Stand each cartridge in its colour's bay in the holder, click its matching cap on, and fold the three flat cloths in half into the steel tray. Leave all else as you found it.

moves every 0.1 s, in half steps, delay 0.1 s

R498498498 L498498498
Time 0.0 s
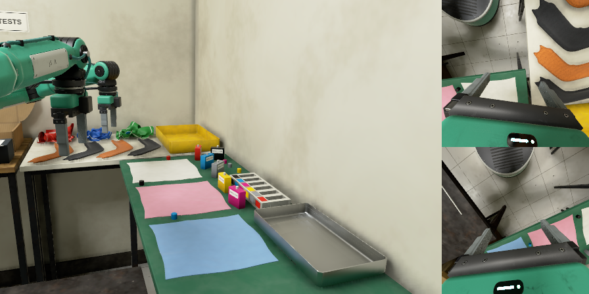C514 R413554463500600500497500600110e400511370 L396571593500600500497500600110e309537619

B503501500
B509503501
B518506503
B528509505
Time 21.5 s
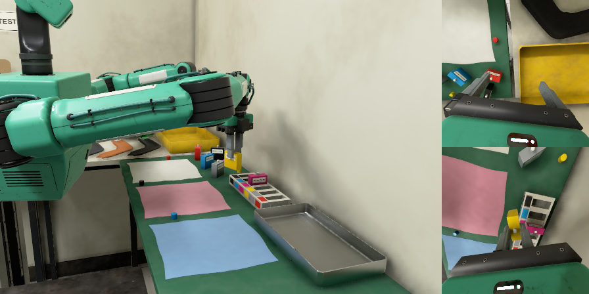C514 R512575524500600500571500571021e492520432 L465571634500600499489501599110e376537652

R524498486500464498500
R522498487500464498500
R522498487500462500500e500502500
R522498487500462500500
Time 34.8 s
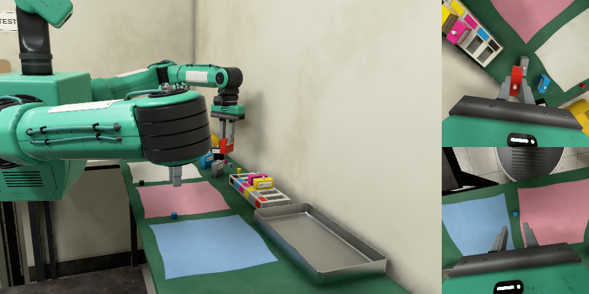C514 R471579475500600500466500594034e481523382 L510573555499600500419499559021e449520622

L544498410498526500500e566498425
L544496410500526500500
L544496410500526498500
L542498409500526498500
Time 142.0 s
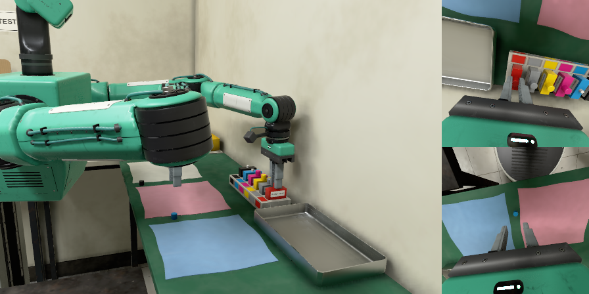C514 R471579474500600500466500594034e481524382 L541588494503600499467502594015e479529566

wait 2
L498500500
hold
L496502501
hold
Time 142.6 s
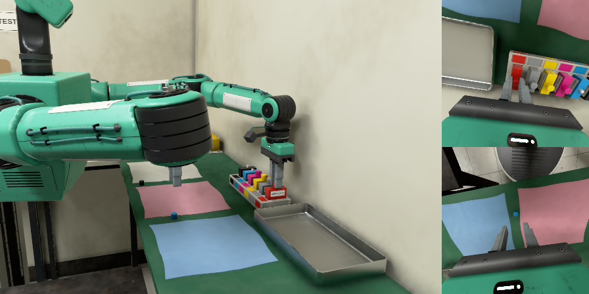C514 R471579474500600500466500594034e481524382 L541589494503600499467502594015e479529566

L498500502
hold
hold
L498498502500500500510
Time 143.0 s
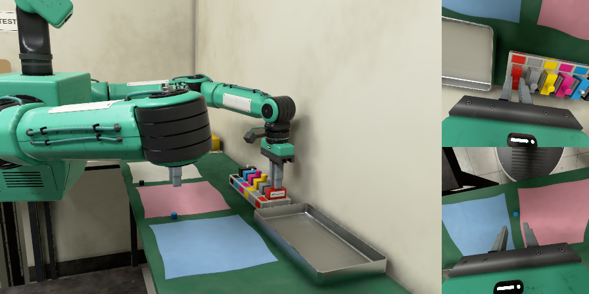C514 R471579474500600500466500594034e481524382 L541589494503600499467502594015e479530566

L498498502500500500508
hold
hold
hold
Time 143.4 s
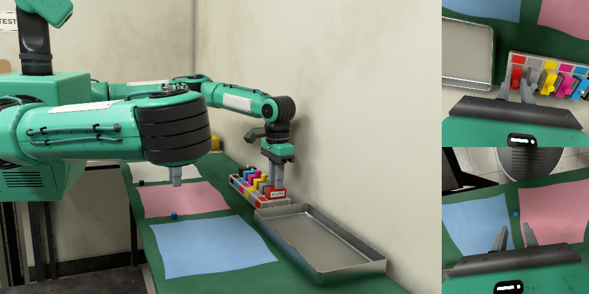C514 R471579474500600500466500594034e481524382 L541589494503600499467502594023e479530566

hold
R498500502 L498490502
R498502502 L498480502
R498504502 L498466502
R498506502 L495456503e496476499
R498508502 L486452514500506500500
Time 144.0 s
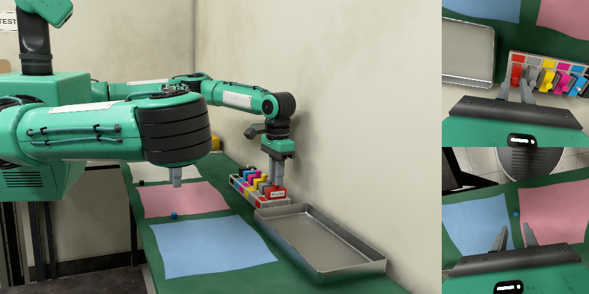C514 R471580475500600500466500594034e482524382 L541584494503600499467502594023e478526566

R496510501 L475454531500512500503
R496510501 L460472552500522500500
R497508504 L445490570500528502504
R497508504 L437498579500532502500e471498595
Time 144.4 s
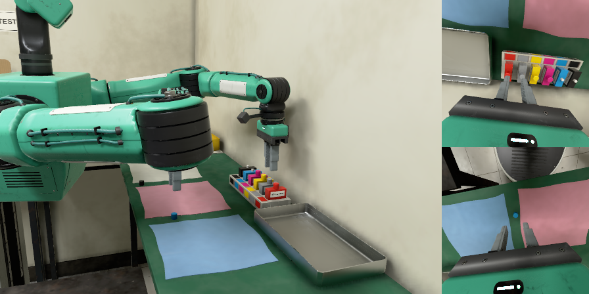C514 R471583474500600500466500594034e482526382 L535577502504600499479502598028e475523580

R498508502 L437498579500532502500
R498508500 L438498577502532502500
R498508500 L438500577502534502504
R498510500 L440498578502534502500
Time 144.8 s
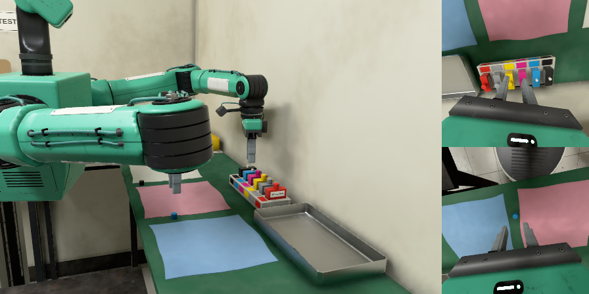C514 R471585475500600500466500594034e482527382 L521576519503600499503501600032e466523600

R498510502500500500497 L440498578502532502503e452502578
R498508502 L438498577502532502500e448504575
R498508500 L436498575502532502500e444506572
R498510500 L436500575501532504500e441506570
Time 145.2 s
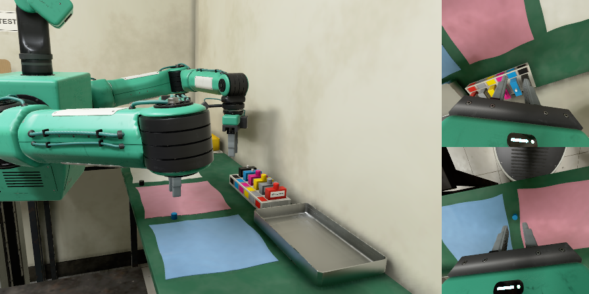C514 R471587475500600500466500594031e482528382 L508576536502600499527501596035e455524617

R498510500 L436500575501532504504
R498508500 L436502573502532502500
R498508500 L434504573502532502500
R498508500 L433504571500532502500
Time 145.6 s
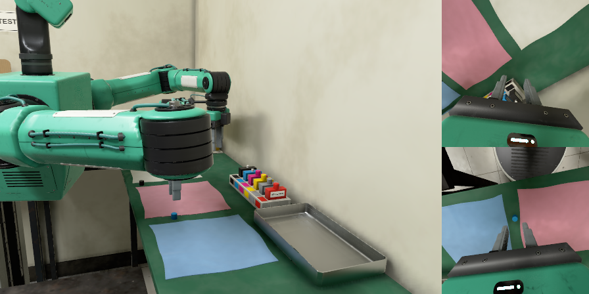C514 R471589475500600500466500594031e483530382 L495577552501600499549500587039e440526631

R498508500 L433504569500530500504
R498510500 L431506568502528500500
R498510500 L429506566502528502500
R498510500 L428508564500528502500e407512542
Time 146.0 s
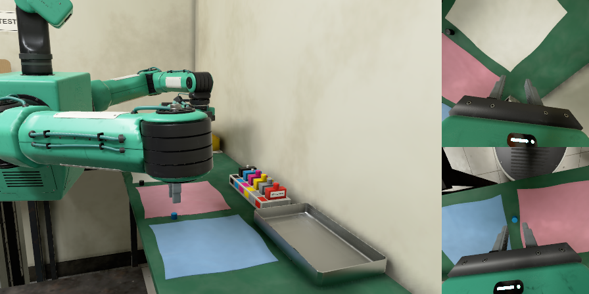C514 R470592475500600500466500594031e483531383 L478578569501600499570500572043e421530643

R498508500 L428510562500528502503
R498508500 L428510562502528500500
R498508498 L426510560502528500500
R498508498 L426510560500526502500
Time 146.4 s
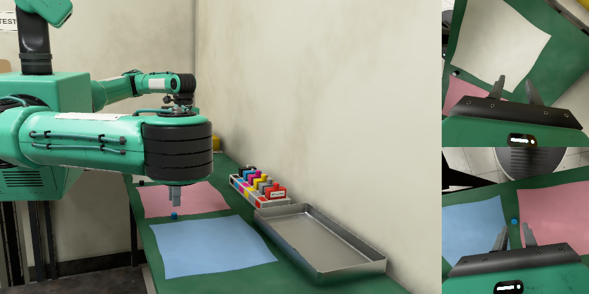C514 R470594475500600500466500594031e483532383 L462581583501600499583500555046e398534650

R498508498500502500497 L426510560500526502504
R498510500 L428510558500526500500
R498510500 L433508553502524500500
R498506498 L452506539502518500500
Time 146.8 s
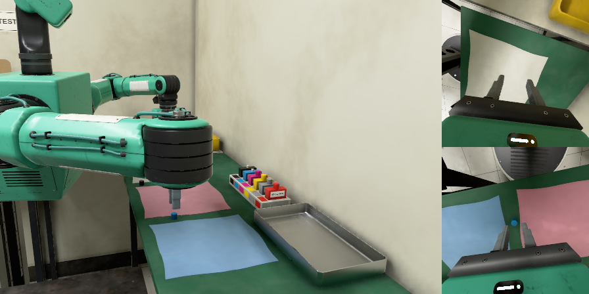C514 R470596476500600500467500594028e483534383 L449583595501600499592500540050e372538652

R498502498 L470502522500512500500
R498502498 L484500510
R498500498
hold
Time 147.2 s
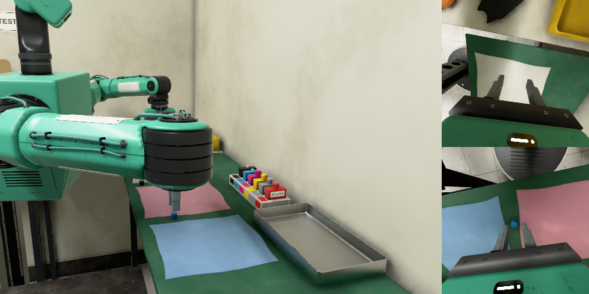C514 R470597475500600500467500594028e483534383 L443584600501600499594500533050e365539651

hold
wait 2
L501498494
hold
L499498496
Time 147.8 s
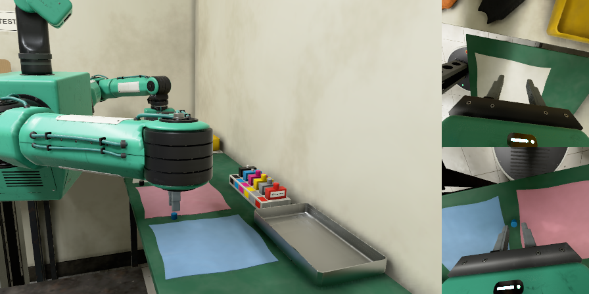C514 R470597475500600500467500594028e483534383 L443584599501600499594500533050e366539651

hold
hold
R498502498
R499508496
R497514495500498498500
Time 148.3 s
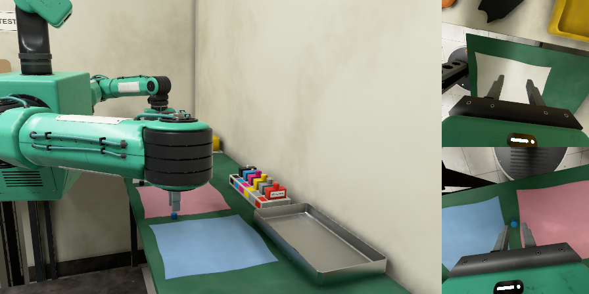C514 R470597475500600500467500594028e483535383 L443584599501600499594500533050e366539651

R497518495500498498497
R497518495
R498518498
R498514498
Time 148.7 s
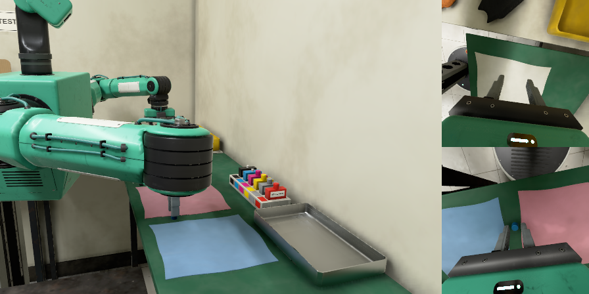C514 R470601475500600500466500594025e483537383 L443584599500600499594500533050e366539651

R498508498
hold
hold
hold
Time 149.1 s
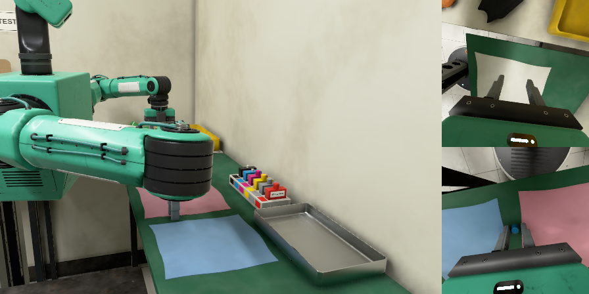C514 R470603475500600500466500594025e483538383 L443584599501600499594500533050e366539651

R500498498500500500497
hold
R498498498500500500497
hold
R498500500500500500497
